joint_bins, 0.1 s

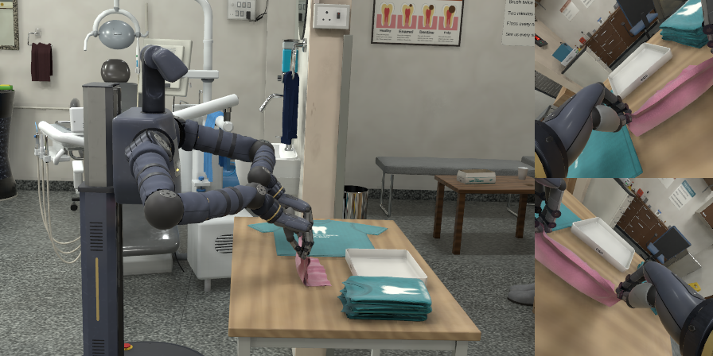R joints 42 72 -56 127 34 -55 56, 508 -276 95, 21 2 -98, 97 12 21, 0, tips 15 45 124, 22 52 126, 6 46 124, -13 47 122, -27 49 109. L joints 77 11 -95 105 27 -86 91, 522 -73 89, 20 -3 -98, -97 12 -20, 0, tips 17 -41 125, 22 -54 127, 6 -49 126, -12 -47 121, -28 -49 109. Torso joints 555. Base. Camera 378 -2135 705, 1 98 -21, 100 -1 3

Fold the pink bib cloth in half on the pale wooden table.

120 132 127 132 115 133 137 0 128 128 128 128 128 128 128 128 128 128 128 128 128 128 128 125 128 125 132 121 125 132 0 128 128 128 128 128 128 128 128 128 128 128 128 128 128 128 128 128 128 128
